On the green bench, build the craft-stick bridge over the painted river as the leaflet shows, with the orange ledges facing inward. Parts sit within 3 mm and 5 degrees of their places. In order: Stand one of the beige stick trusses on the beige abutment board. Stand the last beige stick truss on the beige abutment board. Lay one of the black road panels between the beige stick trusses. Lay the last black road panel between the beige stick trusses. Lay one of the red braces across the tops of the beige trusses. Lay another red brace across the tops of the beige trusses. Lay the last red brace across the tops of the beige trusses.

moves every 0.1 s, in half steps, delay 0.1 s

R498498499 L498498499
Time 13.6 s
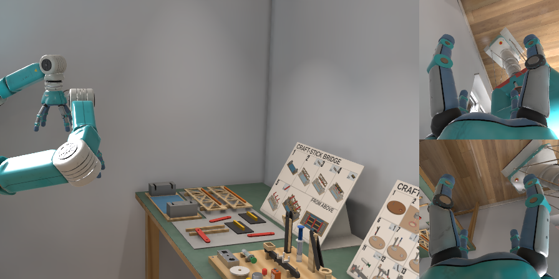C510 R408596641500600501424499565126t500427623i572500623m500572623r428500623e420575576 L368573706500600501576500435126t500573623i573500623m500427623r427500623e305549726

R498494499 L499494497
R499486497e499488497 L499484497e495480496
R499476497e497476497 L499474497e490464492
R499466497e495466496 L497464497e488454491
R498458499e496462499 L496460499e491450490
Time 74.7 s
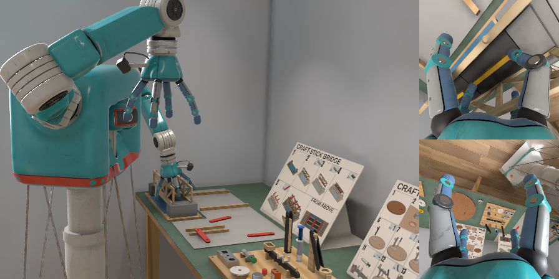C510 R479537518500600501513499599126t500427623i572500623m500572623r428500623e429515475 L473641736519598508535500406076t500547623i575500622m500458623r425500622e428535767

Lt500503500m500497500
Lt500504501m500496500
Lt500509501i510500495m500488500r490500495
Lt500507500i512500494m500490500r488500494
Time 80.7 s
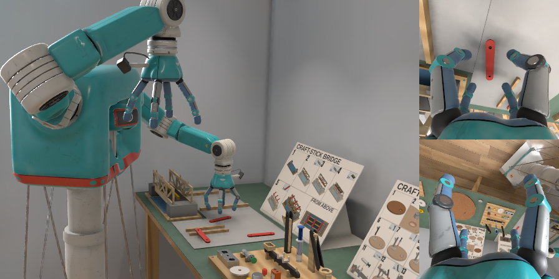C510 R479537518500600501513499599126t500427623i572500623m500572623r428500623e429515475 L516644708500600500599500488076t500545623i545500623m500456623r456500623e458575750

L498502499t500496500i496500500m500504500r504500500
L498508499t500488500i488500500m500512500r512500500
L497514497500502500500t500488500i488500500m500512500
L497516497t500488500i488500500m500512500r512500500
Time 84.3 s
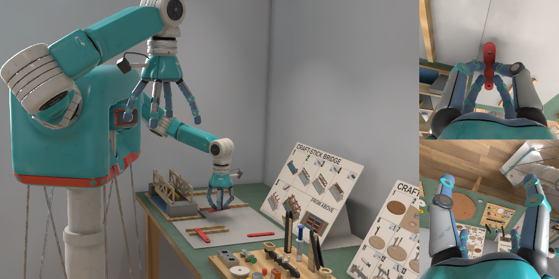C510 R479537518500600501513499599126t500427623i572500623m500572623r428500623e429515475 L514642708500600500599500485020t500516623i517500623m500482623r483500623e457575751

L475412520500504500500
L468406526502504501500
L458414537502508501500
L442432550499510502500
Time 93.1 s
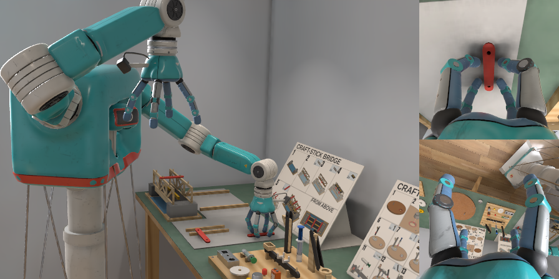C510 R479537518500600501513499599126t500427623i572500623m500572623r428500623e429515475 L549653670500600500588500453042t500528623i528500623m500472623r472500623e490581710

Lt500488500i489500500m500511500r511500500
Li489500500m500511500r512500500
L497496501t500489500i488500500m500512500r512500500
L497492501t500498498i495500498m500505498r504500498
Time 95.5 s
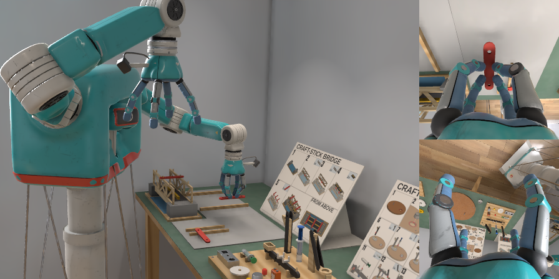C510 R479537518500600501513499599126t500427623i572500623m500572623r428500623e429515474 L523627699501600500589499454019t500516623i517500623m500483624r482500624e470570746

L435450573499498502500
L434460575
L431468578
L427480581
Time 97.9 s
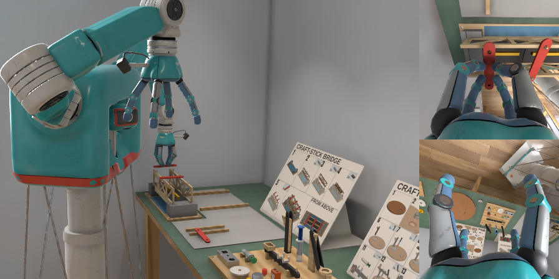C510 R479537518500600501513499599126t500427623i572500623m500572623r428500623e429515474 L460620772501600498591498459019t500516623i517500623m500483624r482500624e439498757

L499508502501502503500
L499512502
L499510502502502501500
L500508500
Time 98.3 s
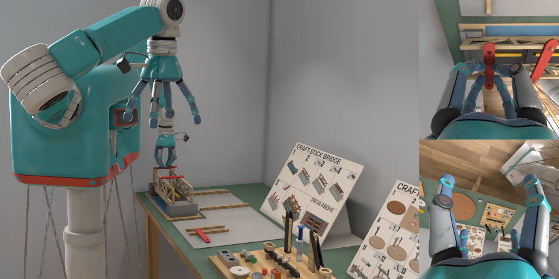C510 R479537518500600501513499599126t500427623i572500623m500572623r428500623e429515475 L460622773500600499591499458019t500516623i517500623m500483624r482500624e440500757

L500508500
L498510499
L500508500
L500504500
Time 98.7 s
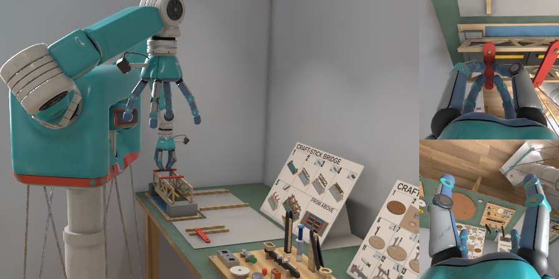C510 R479537518500600501513499599126t500427623i572500623m500572623r428500623e429515475 L460625773500600499590499457019t500516623i517500623m500483624r482500624e441502758

hold
hold
hold
hold
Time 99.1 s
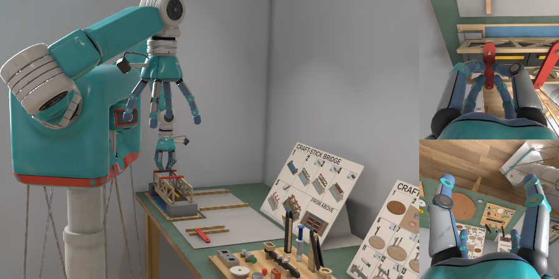C510 R479537518500600501513499599126t500427623i572500623m500572623r428500623e429515475 L460625773500600499590499457019t500516623i517500623m500483624r482500624e441503759

hold
Le488502504
hold
hold
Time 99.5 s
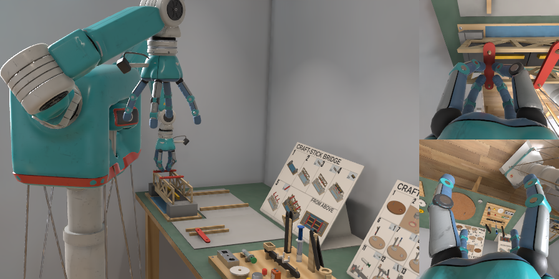C510 R479537518500600501513499599126t500427623i572500623m500572623r428500623e429515474 L460625773500600499590499457019t500516623i517500623m500483624r482500624e440503759

Lm500520489r520500489e490502503
Lt500494496i489500494m500511493r512500493
L500496500t500505499i502500498m500498498r498500498
Lt500512500i510500500m500490499r490500499
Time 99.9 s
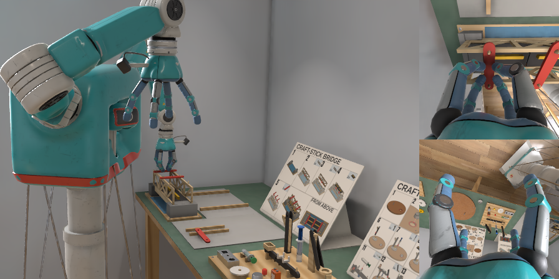C510 R479537518500600501513499599126t500427623i572500623m500572623r428500623e429515474 L460625773500600499590499457019t500516623i517500623m500483623r482500623e438503760

Lt500513500i512500500m500489500r489500500
Lt500509501m500490501
Li505500501m500495501r496500501
Li501500500r499500500
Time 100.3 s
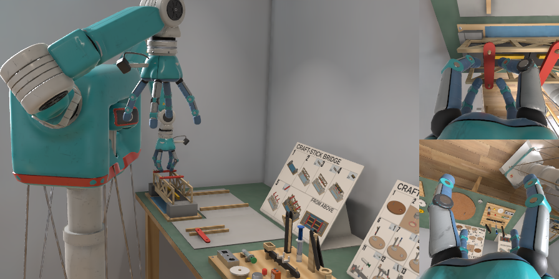C510 R479537518500600501513499599126t500427623i572500623m500572623r428500623e429515474 L460625773500600499590499457040t500528623i527500623m500474623r473500623e438503760

Lt500499500
Lt500499500
hold
hold
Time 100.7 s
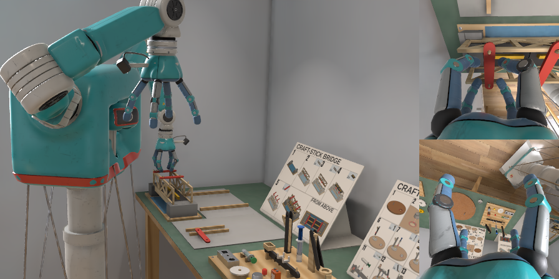C510 R479537518500600501513499599126t500427623i572500623m500572623r428500623e429515474 L460625773500600499590499457042t500528623i528500623m500472623r472500623e438503760

L500492500
L502478494500502500500
L505466481500506500500
L515466456499516502500
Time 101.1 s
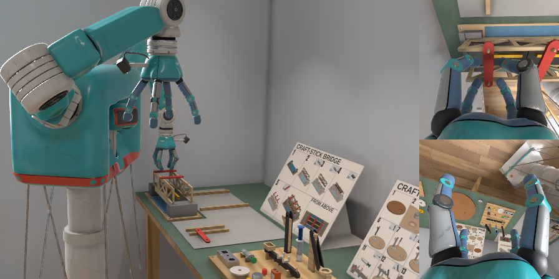C510 R479537518500600501513499599126t500427623i572500623m500572623r428500623e429515474 L461623772500600499590499456042t500528623i528500623m500472623r472500623e438502759

L526474433501526503500
L534486412501532503500
L537494399501536503500
L539496395501538503500
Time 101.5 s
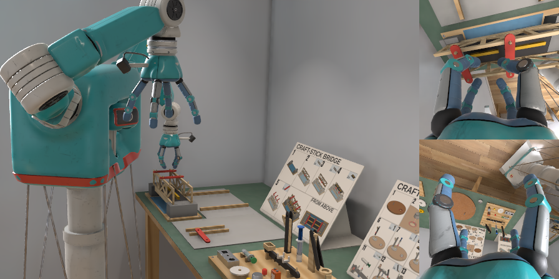C510 R479537518500600501513499599126t500427623i572500623m500572623r428500623e429515474 L466618756498600500580501439042t500528623i528500623m500472623r472500623e440497756

L538496397501538503500
L540496398501538503500
L540496398501538503500
L540494398501538503500
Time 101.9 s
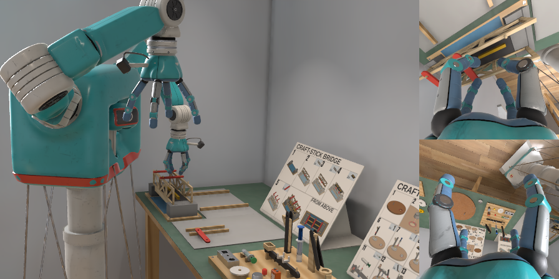C510 R479537518500600501513499599126t500427623i572500623m500572623r428500623e429515474 L475618734496600502559504419042t500528623i528500623m500472623r472500623e442504759

L540494398501538503500
L542498398503538503500
L541504400503536503500
L537514399501536503500
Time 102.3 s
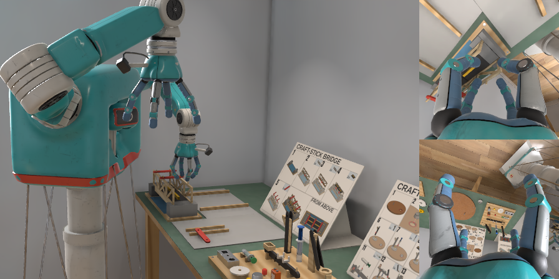C510 R479537518500600501513499599126t500427623i572500623m500572623r428500623e429515474 L484618712495600505534506406042t500528623i528500623m500472623r472500623e448530765

L535526400501536503500
L533536404503534503500
L532544407501534503500e580588426
L532548407501534503500
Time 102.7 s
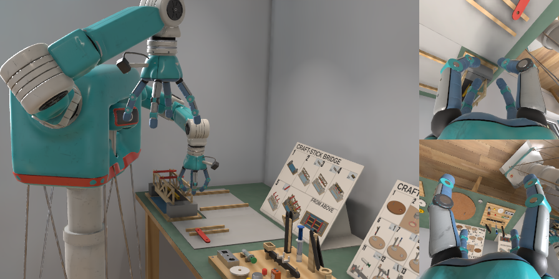C510 R479537518500600501513499599126t500427623i572500623m500572623r428500623e429515474 L491623693495600507511508401042t500528623i528500623m500472623r472500623e464559755

L534548408501534503500
L533548410501534503500
L532546414501532503500
L528540423499528502500
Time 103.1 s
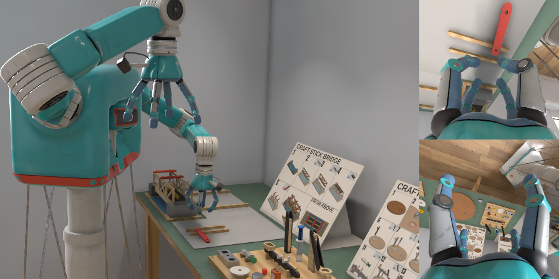C510 R479537518500600501513499599126t500427623i572500623m500572623r428500623e429515474 L498634673495599510485509402042t500528623i528500623m500472623r472500623e479573737

L523532436500524500500
L516522455500518500500
L509514471500510500500
L503506486500504500500
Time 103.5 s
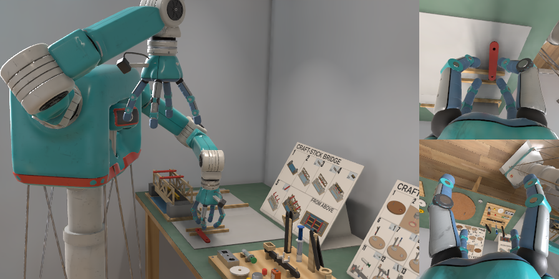C510 R479537518500600501513499599126t500427623i572500623m500572623r428500623e429515474 L503642658495599512467510406042t500528623i528500623m500472623r472500623e486579723

hold
hold
hold
hold
L491508507
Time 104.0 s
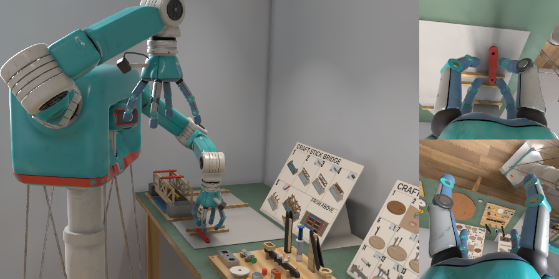C510 R479537518500600501513499599126t500427623i572500623m500572623r428500623e429515474 L504643657496599512466510407042t500528623i528500623m500472623r472500623e487579721

L483520517500502500500
L479528520
L481528516
L488524508
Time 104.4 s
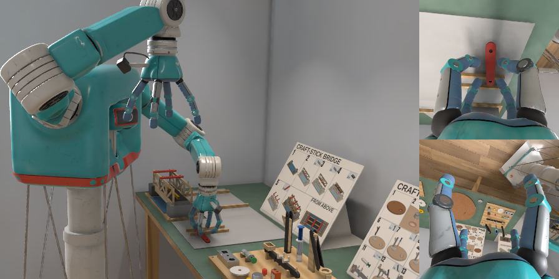C510 R479537518500600501513499599126t500427623i572500623m500572623r428500623e429515474 L501647660496599512465510407042t500528623i528500623m500472623r472500623e484581723

L496516505
L500506500
hold
hold
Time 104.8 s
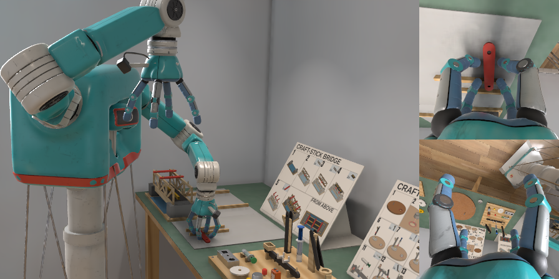C510 R479537518500600501513499599126t500427623i572500623m500572623r428500623e429515474 L500651661496599512465510407042t500528623i528500623m500472623r472500623e483582723

Lt500496500i497500500m500505500r504500500
Lt500488500i489500500m500513500r512500500
Lt500488500i489500500
Lt500489500i488500500m500512500r512500500
Lt500499500i499500500m500502499r501500500
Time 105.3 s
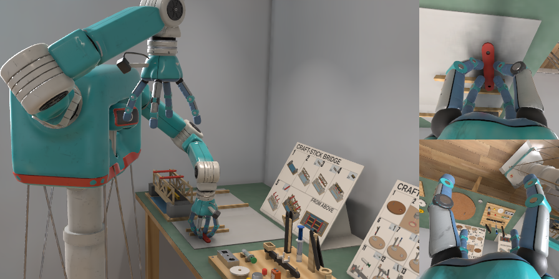C510 R479537518500600501513499599126t500427623i572500623m500572623r428500623e429515474 L500651661496599512465510407024t500518624i520500623m500481624r481500624e483582723

Lt500495497i493500496m500509495r507500496
Lt500495496i493500495m500509494r507500495
L497498501t500492497i490500496m500511496r510500496
L497492501t500493497i489500496m500512495r512500495
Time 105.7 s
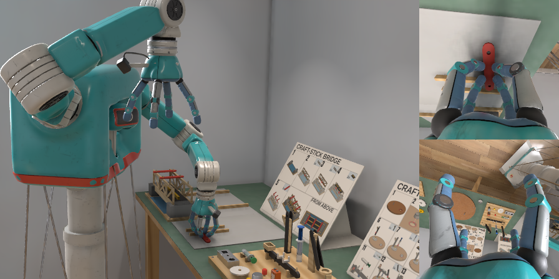C510 R479537518500600501513499599126t500427623i572500623m500572623r428500623e429515474 L500651661496599512465510407019t500515622i518500622m500483623r482500623e483582723

L497486501t500492497i488500496m500514495r513500495
L500480500t500491496i487500494m500515493r514500494
L500472500t500490495i486500493m500516492r516500492
L500466500t500489495i484500492m500517491r517500492
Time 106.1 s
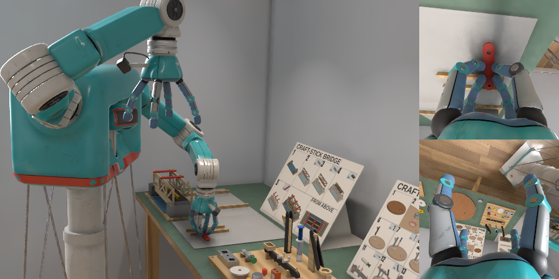C510 R479537518500600501513499599126t500427623i572500623m500572623r428500623e429515474 L500648661496599512465510407019t500515623i518500623m500483624r482500623e483581724

L499476502t500488494i483500491m500519490r518500491
Li482500490m500520489r519500489
L498496499t500487493i481500490m500521489r521500489
Lt500486493i480500489m500522488
hold
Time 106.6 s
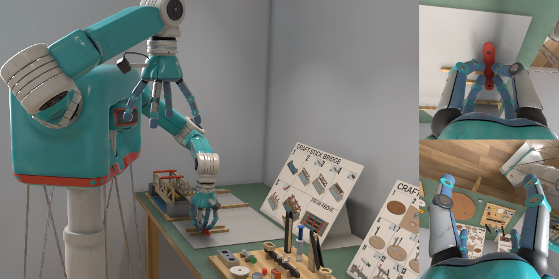C510 R479537518500600501513499599126t500427623i572500623m500572623r428500623e429515474 L500645661496599512465510407018t500515623i518500623m500483624r482500624e484580725

hold
L494486515498492499500
L488474530499480497500
L483460549499468497500
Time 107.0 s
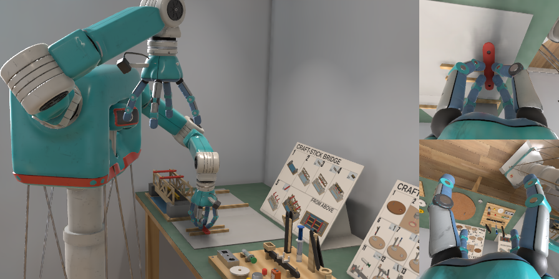C510 R479537518500600501513499599126t500427623i572500623m500572623r428500623e429515474 L499644662496599511467509406018t500515623i518500623m500483624r482500624e483579726

L477450564499458497500
L472440577498450495500
L469434585498444493500
L468432588498442495500
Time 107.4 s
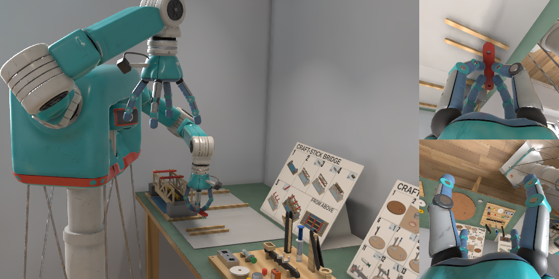C510 R479537518500600501513499599126t500427623i572500623m500572623r428500623e429515474 L494633677496600508502508400018t500515623i518500623m500483624r482500624e476573740

L469432591500442496500e428426579
L473440597500438496500
L475454602498436495500
L470472604498434495500
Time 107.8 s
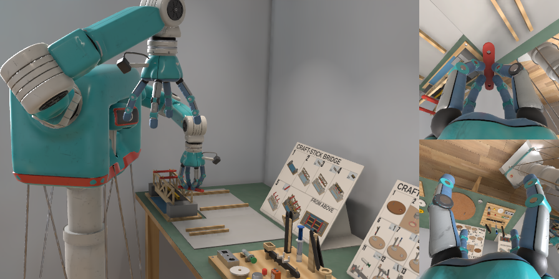C510 R479537518500600501513499599126t500427623i572500623m500572623r428500623e429514474 L488620698496600505546506411018t500515623i518500623m500483624r482500624e460556758

L464488604498432495500
L462500592498438495500
L464504576500448496500
L472504556500462496500
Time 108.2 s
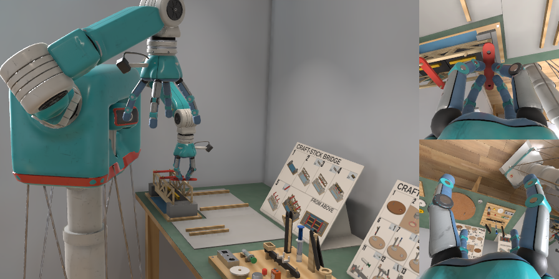C510 R479537518500600501513499599126t500427623i572500623m500572623r428500623e429515474 L481619718498600501582502442018t500515623i518500623m500483624r482500624e444528765

L482502540499474497500
L492500520501486498500
hold
L500498500500500500500
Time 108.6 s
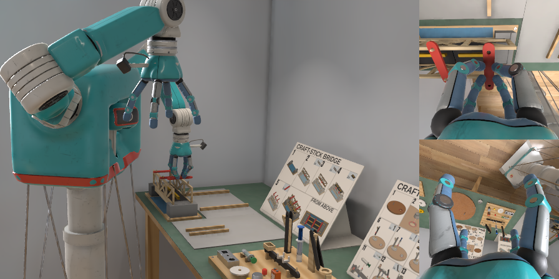C510 R479537518500600501513499599126t500427623i572500623m500572623r428500623e429515474 L478620726500600501590500457018t500515623i518500623m500483624r482500624e443514763

hold
hold
L496502500498502499500
L494510500496502499500
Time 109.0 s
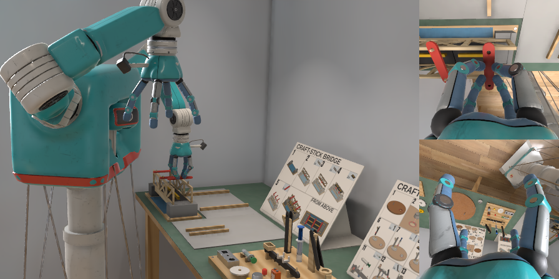C510 R479537518500600501513499599126t500427623i572500623m500572623r428500623e429515474 L478620726500600501590500457018t500515623i518500623m500483624r482500624e443515763

L495512502
L496510500
L498508499
L498508499
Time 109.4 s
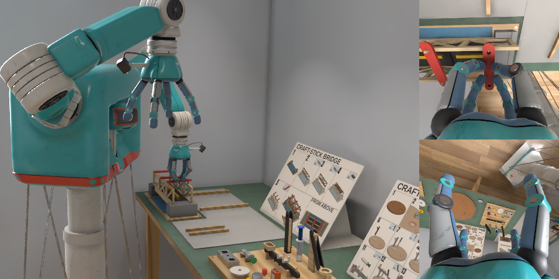C510 R479537518500600501513499599126t500427623i572500623m500572623r428500623e429515474 L477623725501600499590499456018t500515623i518500623m500483624r482500624e442517763

L500510500
L500510500
hold
hold
